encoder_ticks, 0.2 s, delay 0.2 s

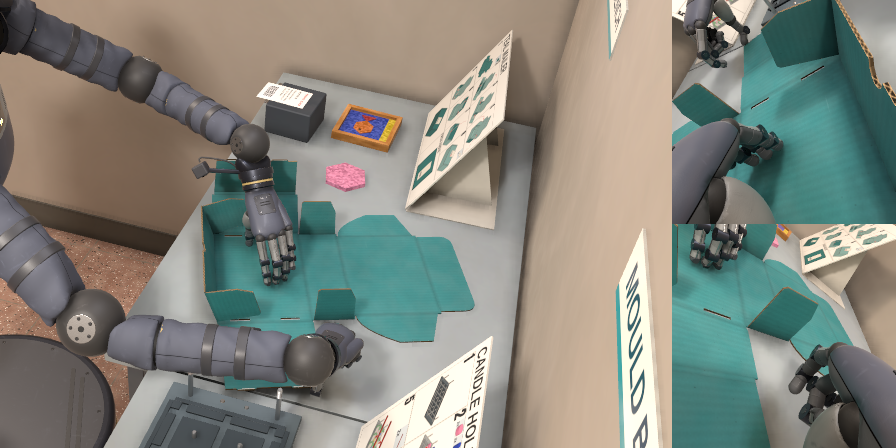R joints 47 34 -14 45 81 -79 -78, 641 -367 784, 12 18 -98, 51 83 22, 38, tips 12 9 112, 15 81 112, 6 44 74, -10 40 66, -21 39 59. L joints 58 11 -68 71 71 -57 -28, 561 -81 775, 3 -3 -100, -23 97 -3, 96, tips 15 12 123, 21 -106 124, 4 -106 125, -12 -106 122, -28 -105 102. Torso joints 629. Base. Camera 376 -1282 1838, 20 76 -62, 98 -17 11
2579,2437,1891,2562,2970,1155,1162,38,12,9,112,15,81,112,6,44,74,-10,40,66,-21,39,59,2707,2171,1272,2857,2861,1404,1730,96,15,12,123,21,-106,124,4,-106,125,-12,-106,122,-28,-105,102,629,0,0,2048

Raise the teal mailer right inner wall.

2583,2434,1885,2653,2959,1140,1266,31,19,16,110,15,81,112,6,44,75,-10,40,67,-21,39,59,2702,2146,1254,2796,2865,1390,1708,88,14,8,123,21,-106,124,5,-101,129,-13,-106,122,-28,-105,102,628,0,0,2048
